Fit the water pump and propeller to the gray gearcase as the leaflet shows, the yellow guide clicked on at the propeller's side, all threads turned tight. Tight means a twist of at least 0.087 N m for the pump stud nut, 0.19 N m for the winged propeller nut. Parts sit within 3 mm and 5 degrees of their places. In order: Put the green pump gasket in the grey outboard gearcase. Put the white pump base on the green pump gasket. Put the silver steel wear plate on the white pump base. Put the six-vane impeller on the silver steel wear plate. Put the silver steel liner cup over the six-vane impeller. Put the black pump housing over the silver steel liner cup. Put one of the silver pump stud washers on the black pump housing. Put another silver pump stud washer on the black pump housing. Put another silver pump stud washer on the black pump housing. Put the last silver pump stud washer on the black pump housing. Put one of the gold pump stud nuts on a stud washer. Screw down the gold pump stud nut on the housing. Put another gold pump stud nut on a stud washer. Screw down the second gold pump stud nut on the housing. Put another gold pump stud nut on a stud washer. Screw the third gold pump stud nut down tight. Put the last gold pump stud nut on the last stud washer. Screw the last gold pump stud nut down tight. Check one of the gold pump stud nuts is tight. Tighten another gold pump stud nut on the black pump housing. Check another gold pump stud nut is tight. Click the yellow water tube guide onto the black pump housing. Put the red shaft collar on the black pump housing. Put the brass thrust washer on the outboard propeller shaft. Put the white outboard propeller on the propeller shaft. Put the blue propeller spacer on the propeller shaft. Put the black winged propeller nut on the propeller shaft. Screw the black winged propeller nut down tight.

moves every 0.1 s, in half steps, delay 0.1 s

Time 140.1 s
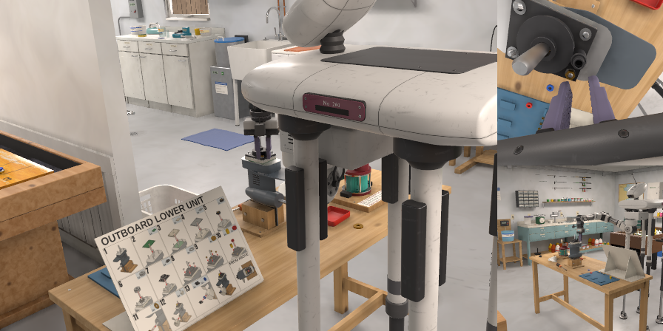C520 R501649685500600500598500482022e574592629

R479502505
R490500485
R513498480
R520500499
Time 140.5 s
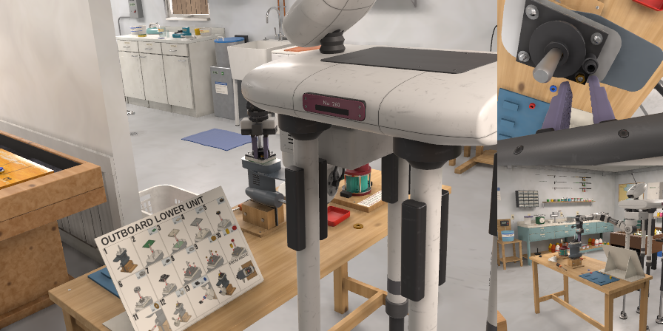C520 R499650685500600499598500482022e571592631

R512500520
R489502519
R479502505
R490500485
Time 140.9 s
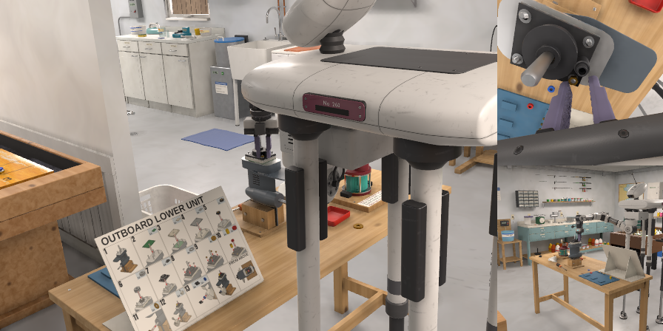C520 R500650687500600499598500482022e571592631

R513498480
R520498499
R512500520
R489502519
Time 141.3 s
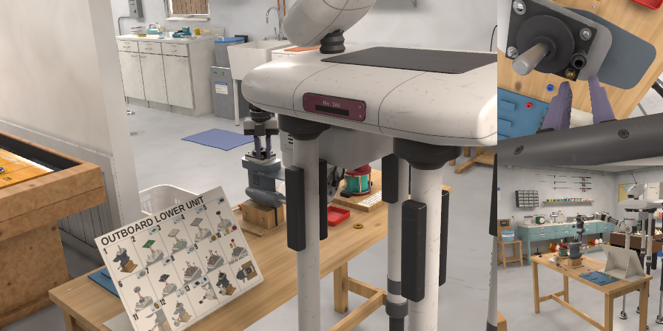C520 R501649685500600499598500482022e573592630

R479502505e487508510
R490500485
R513500480
R520500499
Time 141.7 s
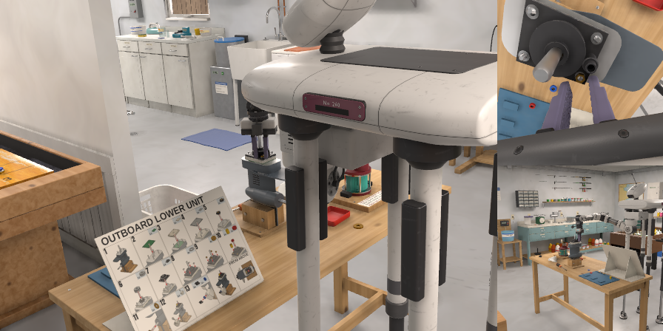C520 R499650685500600499598500482022e572593631

R511500522
R489500519
R481500506
R492500485
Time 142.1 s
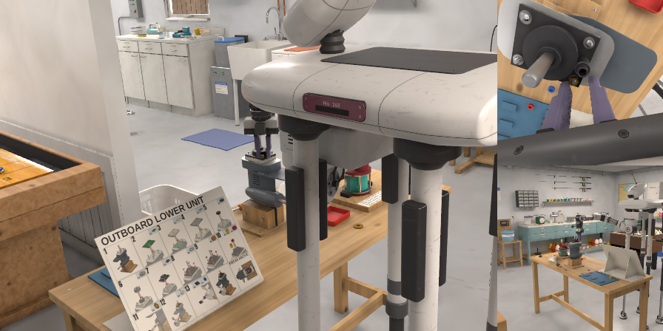C520 R500649687500600499598500482022e572593631

R511500479
R518500498
R512500520
R490500517
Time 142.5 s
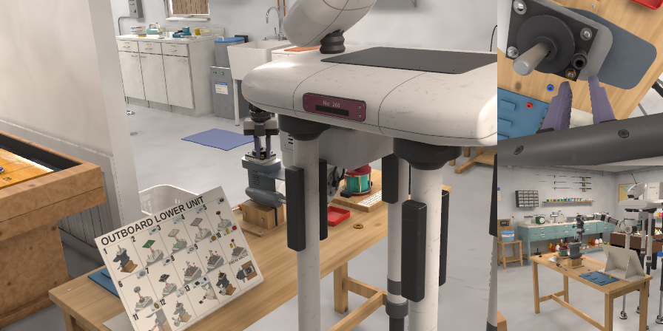C520 R501649685500600500598500482022e574592630

R479500505
R492500485
R513500480
R520500499
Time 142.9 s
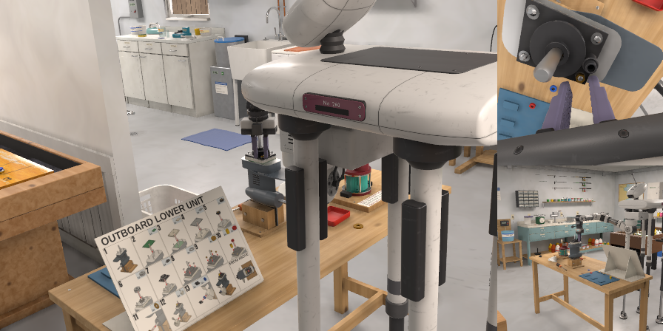C520 R499649685500600499598500482022e572593631

R511500522
R494502517
R487502506
R487500494
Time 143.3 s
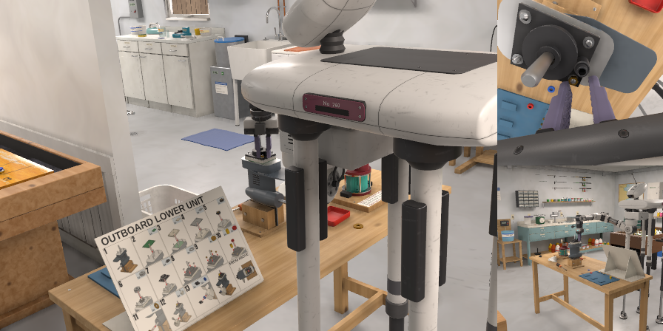C520 R501649687500600499598500482022e572593630

hold
hold
hold
R507500491
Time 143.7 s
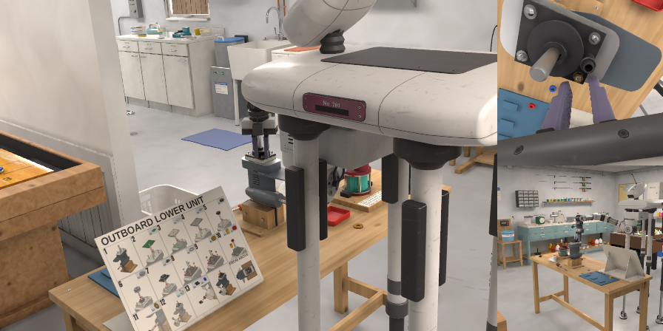C520 R499649686500600499598500482022e572593631

R514500484
R514500500
R507500521
R489500519
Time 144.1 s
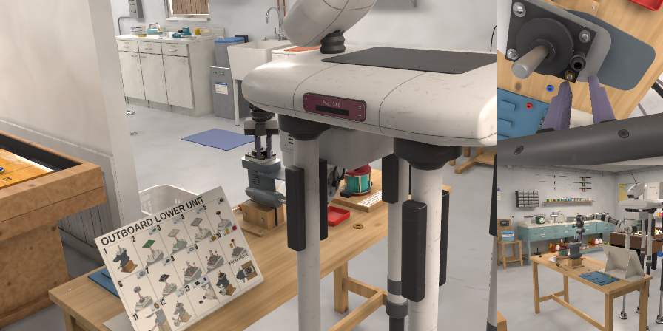C520 R501649685500600499598500482022e574592630

R479500505
R490500485
R513500480
R520500499
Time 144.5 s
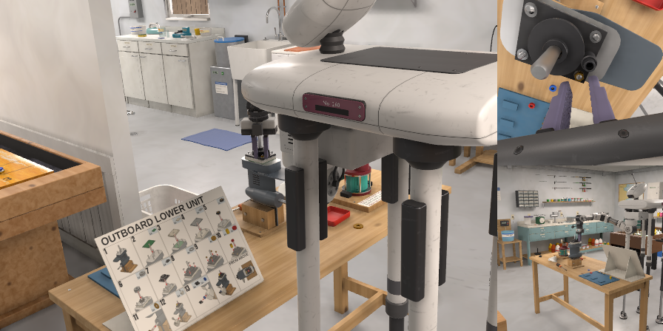C520 R499649685500600499598499482022e571592631

R512500520
R490502517
R479502505
R490500485
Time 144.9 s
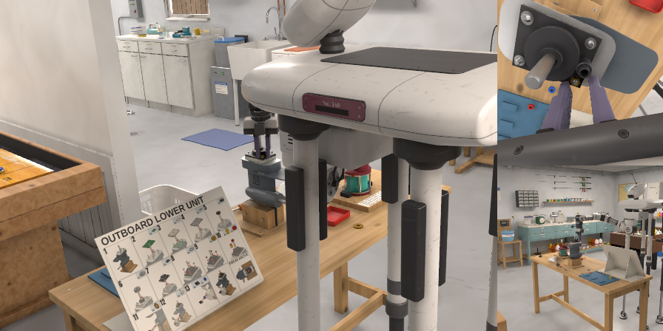C520 R500650687500600499598500482022e572593631

R513498480
R520498499
R512500520
R489502519
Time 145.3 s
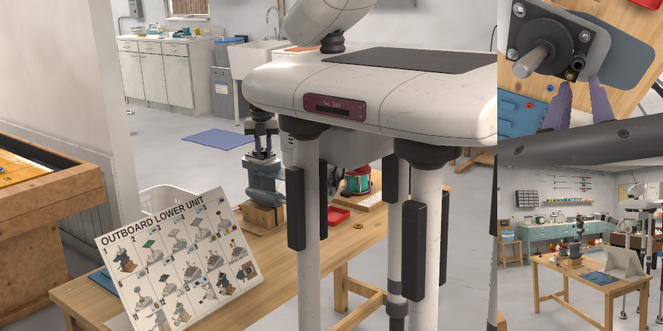C520 R501649685500600499598500482022e574592630

R479502505
R492500485
R513498480
R520500499
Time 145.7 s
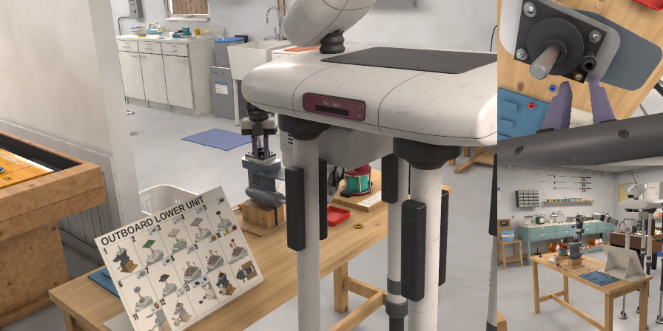C520 R499649685500600499598500482022e572592631

R510500519
R489502519
R479502505
R492500485
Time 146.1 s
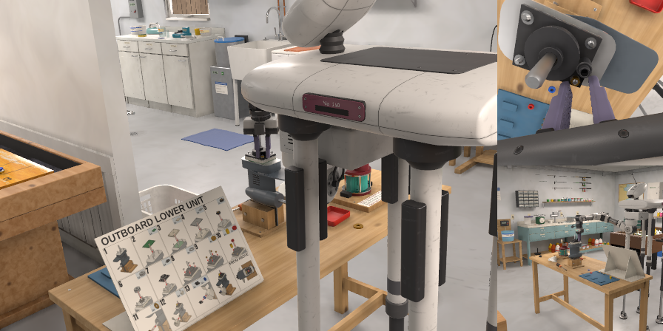C520 R500649687500600499598500482022e572593631

R513498480
R520498499
R511500522
R489502519
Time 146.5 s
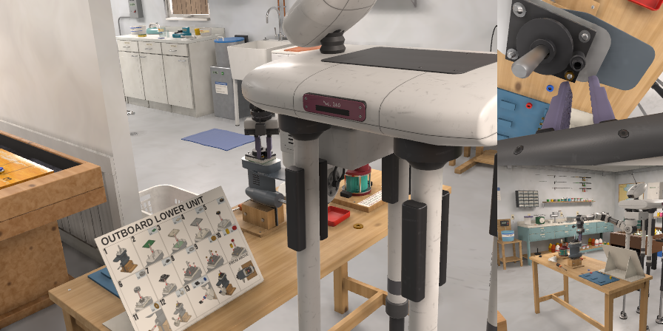C520 R501649685500600499598500482022e574592629

R479502505
R490500485
R513498480
R520500499
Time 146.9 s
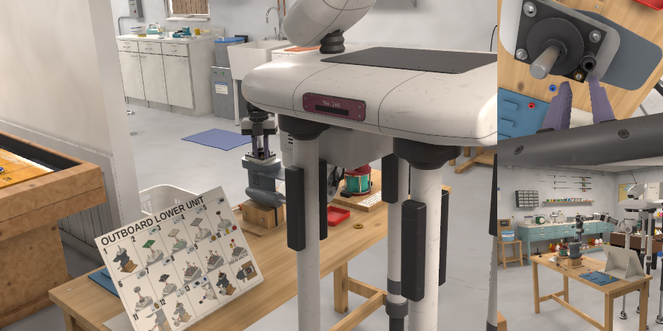C520 R499649685500600499598500482022e572592631

R511500522
R489502519
R479502505
R490500485
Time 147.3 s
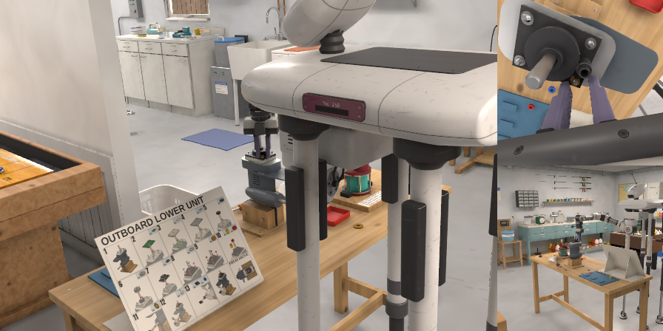C520 R500650687500600499598500482022e572592630

R513498480
R520498499
R512500520
R489502519
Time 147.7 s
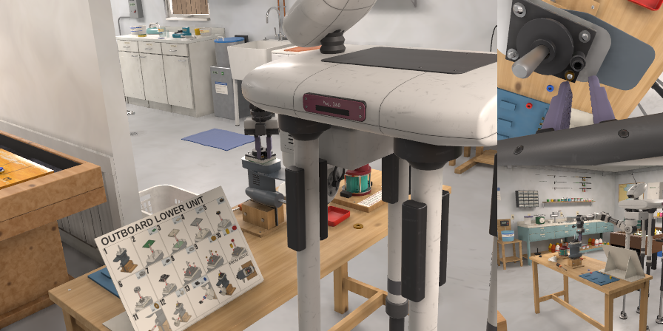C520 R501649685500600499598500482022e574592629

R479502505
R490500485
R513498480
R520500499
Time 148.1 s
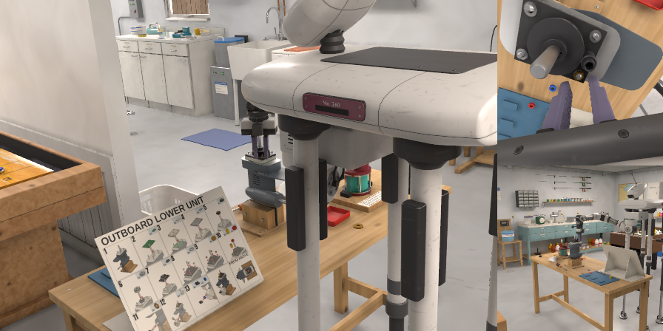C520 R499649685500600499598500482022e571592631

R513500522500500500492
R495502520
R487502508
hold
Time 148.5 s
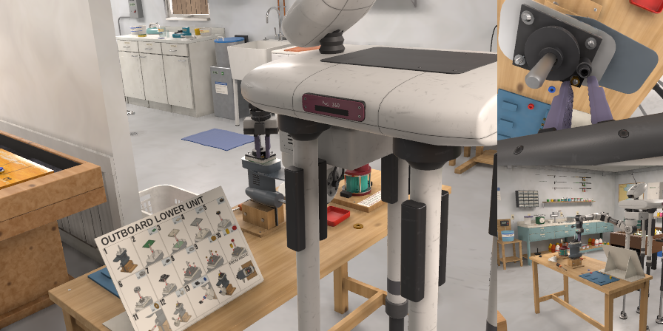C520 R500649687500600499598500483014e572592630

R496498497
hold
R498500500
hold
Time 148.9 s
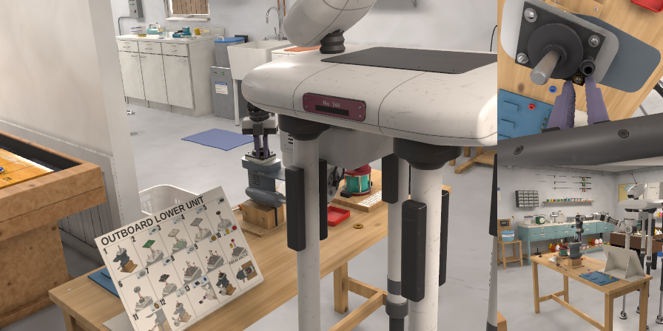C520 R499649686500600499598500482014e571592631

hold
R501500504500454500500
R505500509500414500486
R503502506500430500500
R502500502500472500500
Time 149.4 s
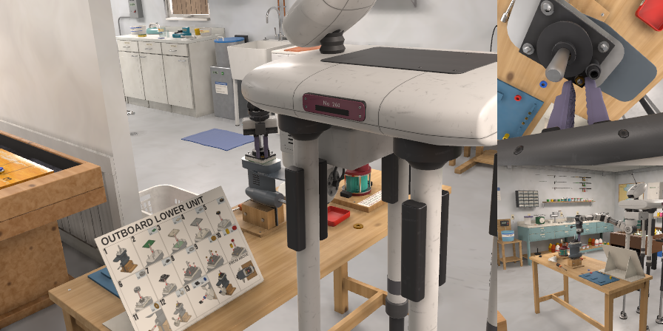C520 R500649687501600499599500511014e571594631

R500500502
hold
hold
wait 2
R496500501502530500500
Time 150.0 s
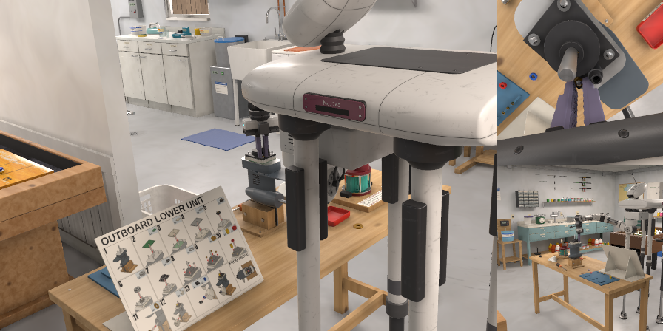C520 R500649687501600499597499524009e572595632

R496500501502556500500
R496500501502548500500
hold
hold
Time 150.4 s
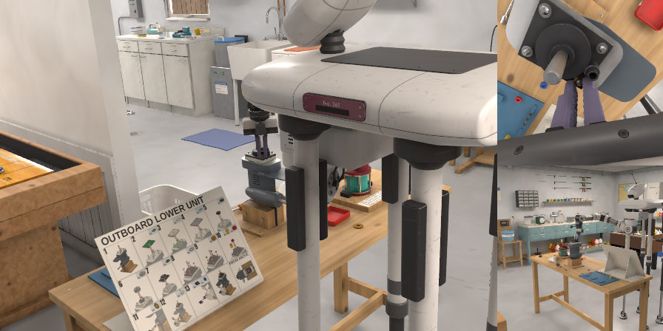C520 R500649687501600500600499499009e571593631

R498500502500502502500
hold
R498500502500506500500
R498500502500532500500
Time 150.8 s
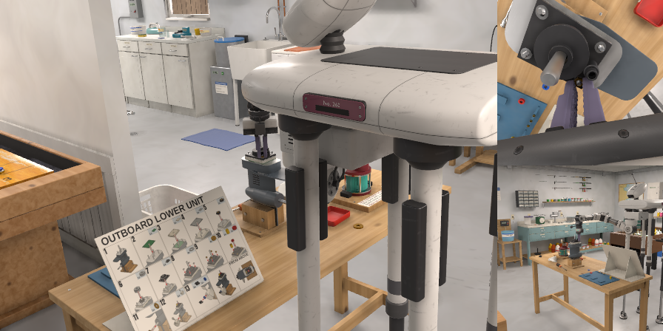C520 R500649687500600500600499497009e571593631

R496500501500556500500e498496500
R496500501500546500500
R498500502
hold
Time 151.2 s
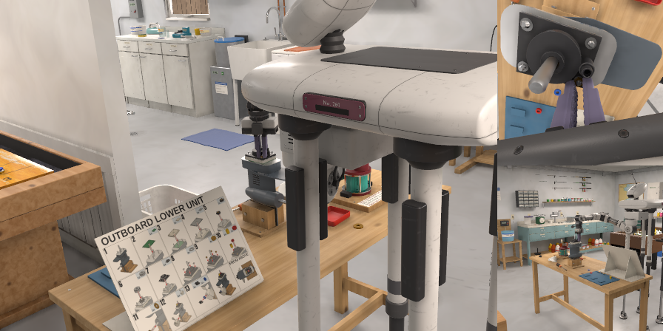C520 R499649687501600499596499471009e571592631

hold
R498500502502532500500
R496500501502558500500
R498500502500548500500
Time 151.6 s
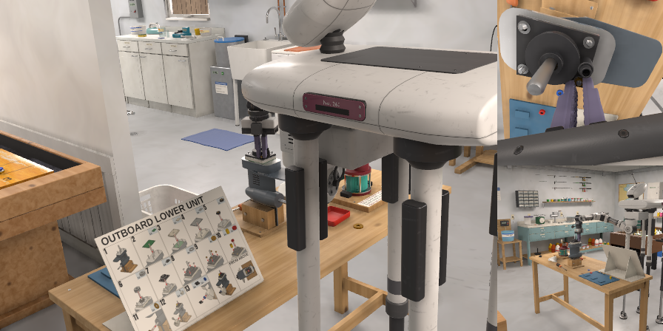C520 R499649687501600499593499463009e570592631

R498500502500520500500
hold
hold
R500500502500500500510
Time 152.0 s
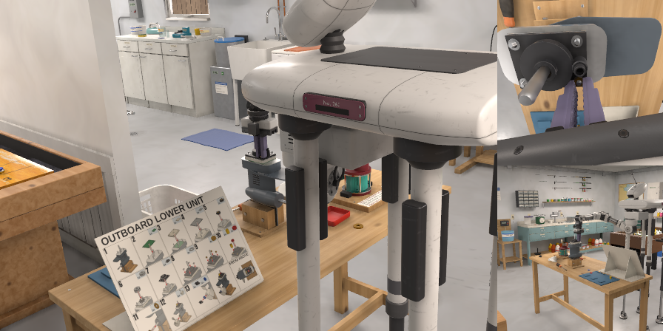C520 R499649688501600499583499444009e570590631

R500500502500500500505
hold
hold
hold
hold
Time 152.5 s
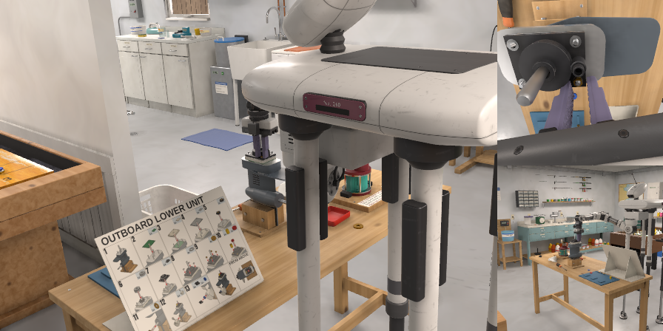C520 R499649687501600499583499444016e570590631

R500500500500492500500
R502500500502454502500
R502500498502410502500
R504502499500386500500
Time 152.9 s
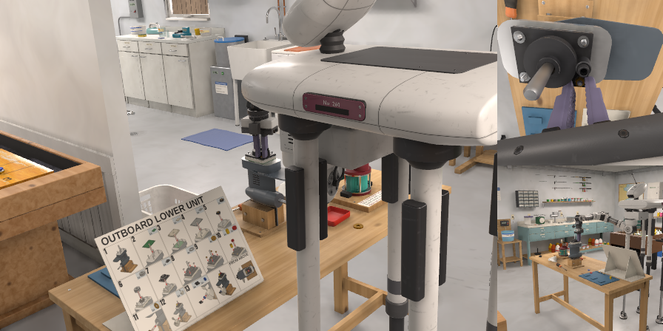C520 R499649688500600500593500462014e570591631

R504500501500390500486
R502500500500430500500
R502500500500472500500
hold
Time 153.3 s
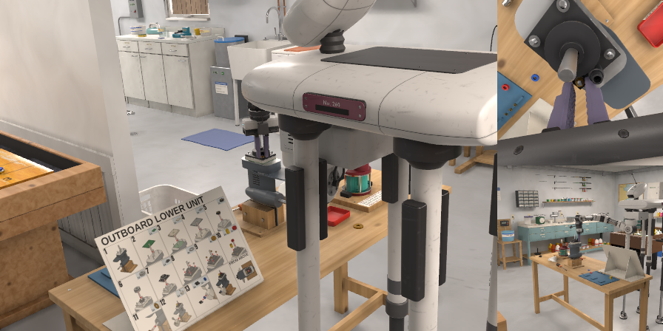C520 R500649687500600500597500523014e572595632

hold
hold
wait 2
R496500501502532500500
R496500501502558500500
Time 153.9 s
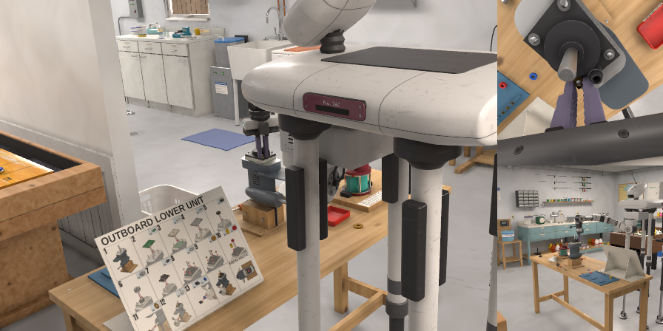C520 R500649687501600499597500524010e572595632

R496500501500548500500
R498500502500522500500
hold
hold
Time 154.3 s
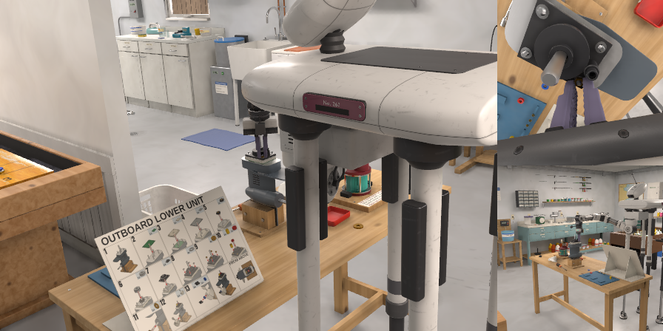C520 R500649687501600499600499497010e571594632

R498500502500532500500
R496500501500558500500
R496500501500548500500
R498500502502522500500
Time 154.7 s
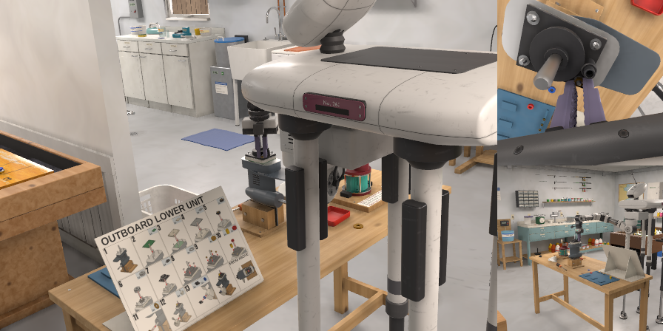C520 R499649687501600499598499478010e571593631

hold
hold
R498500502500532500500
R496500503500558500500
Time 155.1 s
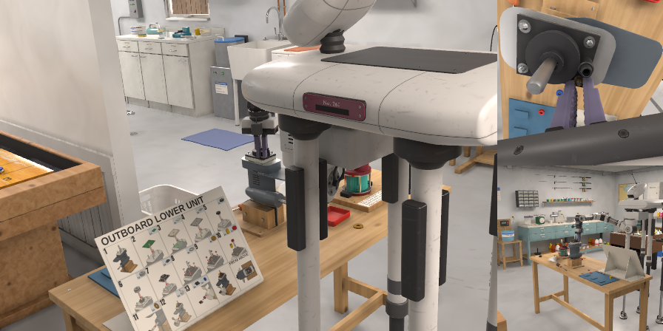C520 R499649687500600500595499469010e571592631

R498500502500548500500
R498500502
R500500502500506500500
hold
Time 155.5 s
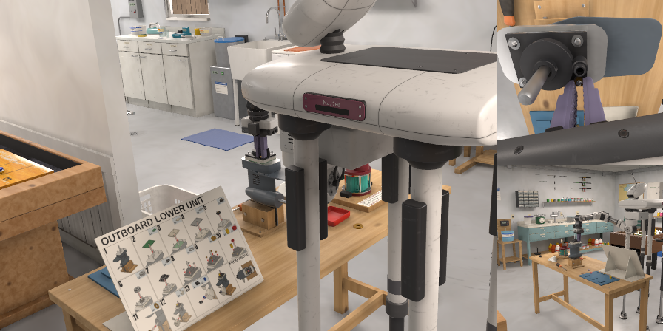C520 R499649688500600500583499445010e570590631

R500500502500502500510
R500500502500500500504
hold
hold
hold
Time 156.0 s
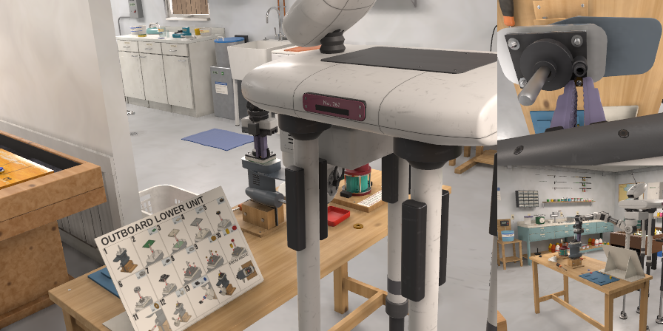C520 R499649688500600499583499444015e570590631

hold
R500500500502494500500
R502500498500454500500
R502500498500418500500
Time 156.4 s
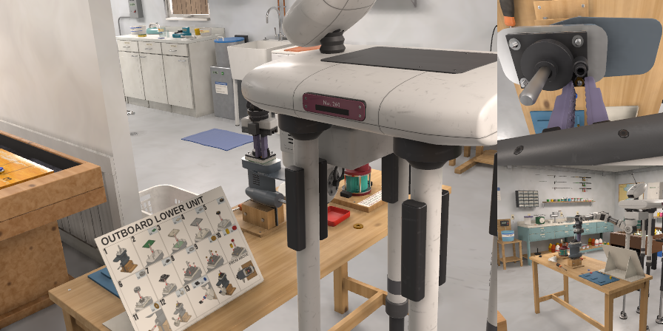C520 R499649688500600500584500445014e570590631

R502502498500434500500
hold
R500500500500496500500
hold
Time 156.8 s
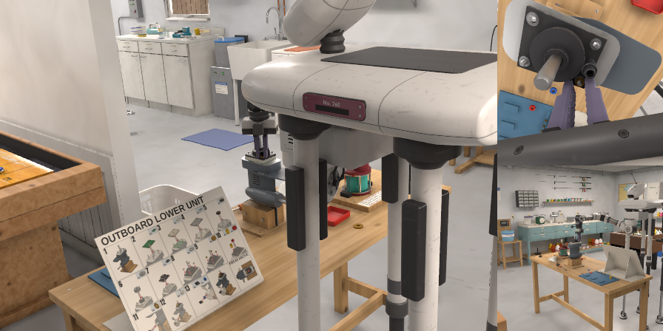C520 R499650687501600500598499482014e571593631

hold
R500500500500500500508
hold
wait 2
R500500498
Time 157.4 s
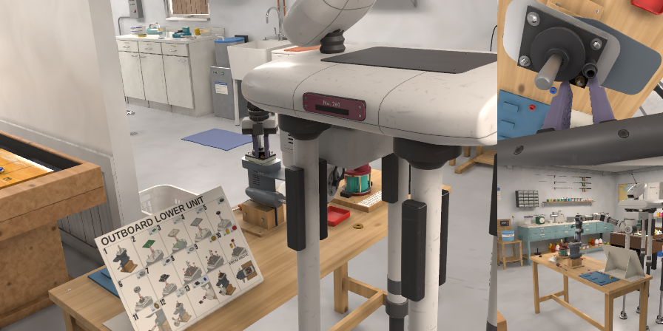C520 R499649687500600500598500482022e571593631

R506500485
R512500473
R513500492
R508498517
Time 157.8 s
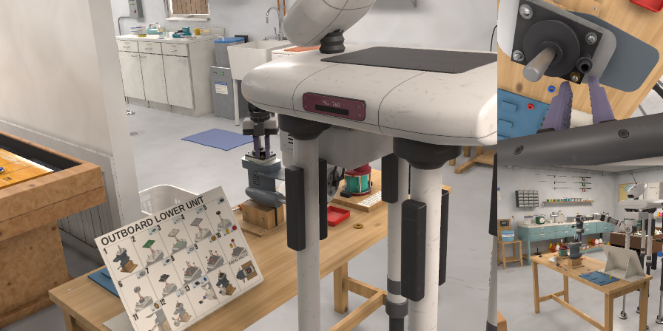C520 R500650685500600500598499482022e573592630

R489500519
R481502506
R492502485
R513498480
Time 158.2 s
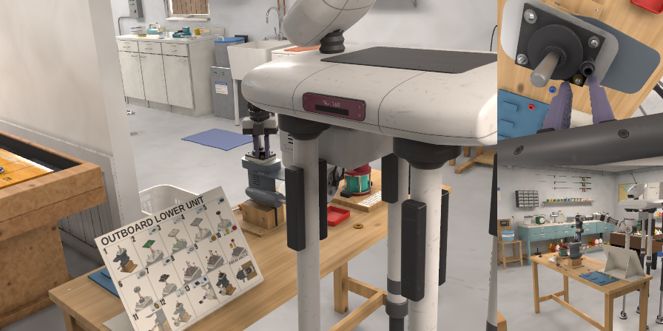C520 R499650687500600500598500482022e571592631

R520498499
R512500520
R489502519
R481502506
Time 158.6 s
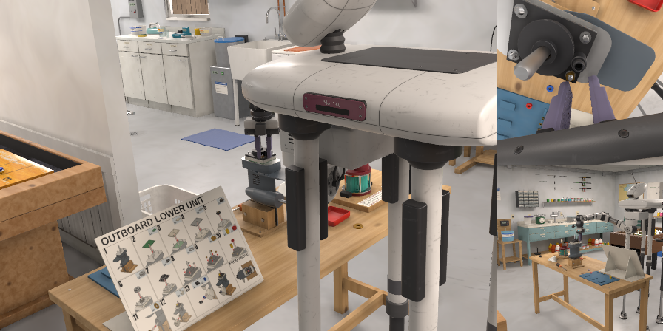C520 R501649685500600499599500483022e573592630

R490500485
R511498479
R520498499
R514500520500500500492
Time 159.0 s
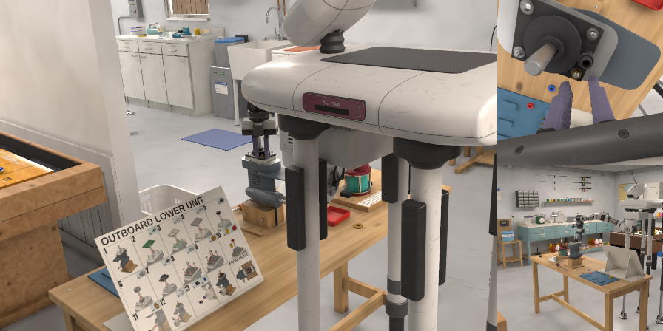C520 R500649684501600500598499482022e573592630

R495502520
R489502509
R488502500
hold
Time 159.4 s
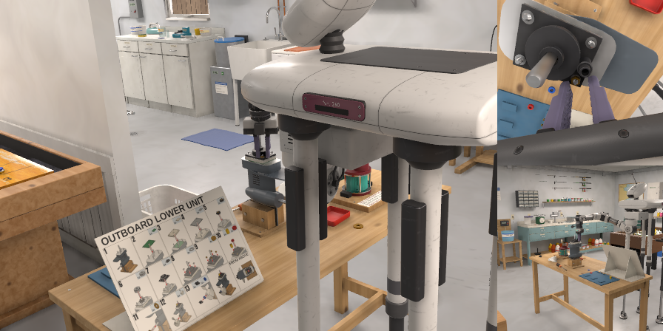C520 R500649687500600500598499482016e572592631

hold
hold
hold
hold
R501500504500454500500
